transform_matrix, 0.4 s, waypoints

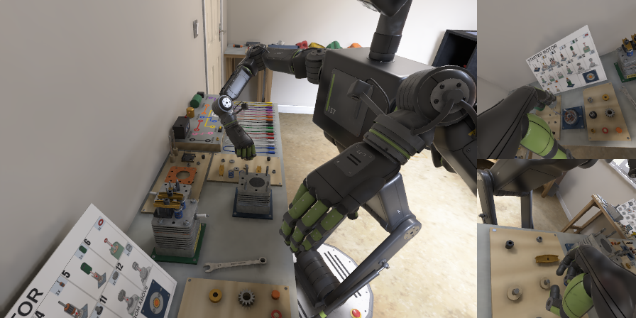R 291 -260 43, -2 3 -100, -40 92 4, 8, tips 17 31 107, 18 64 108, 6 43 74, -10 40 66, -22 39 60. L 405 343 339, 0 0 -100, -100 0 0, 96, tips 15 12 123, 21 -106 124, 4 -106 125, -13 -107 122, -28 -104 102. Base. Camera 629 574 652, -29 -77 -56, -94 34 2
right matrix: -0.917 -0.397 -0.023 0.291 -0.398 0.917 0.032 -0.260 0.008 0.038 -0.999 0.043; gripper: 0.008; thumb: 0.017 0.031 0.107; index: 0.018 0.064 0.108; middle: 0.006 0.043 0.074; ring: -0.010 0.040 0.066; little: -0.022 0.039 0.060
left matrix: 0.001 -1.000 -0.002 0.405 -1.000 -0.001 -0.001 0.343 0.001 0.002 -1.000 0.339; gripper: 0.096; thumb: 0.015 0.012 0.123; index: 0.021 -0.106 0.124; middle: 0.004 -0.106 0.125; ring: -0.013 -0.107 0.122; little: -0.028 -0.104 0.102
base: 0.000 0.000 0.000

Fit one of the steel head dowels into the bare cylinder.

right matrix: -0.917 -0.398 -0.014 0.287 -0.398 0.917 0.028 -0.253 0.002 0.031 -1.000 0.005; thumb: 0.017 0.030 0.106; index: 0.017 0.063 0.108; middle: 0.006 0.044 0.074; little: -0.021 0.039 0.059
left matrix: 0.001 -1.000 -0.003 0.405 -1.000 -0.001 -0.003 0.344 0.003 0.003 -1.000 0.339
base: 0.000 0.000 0.001
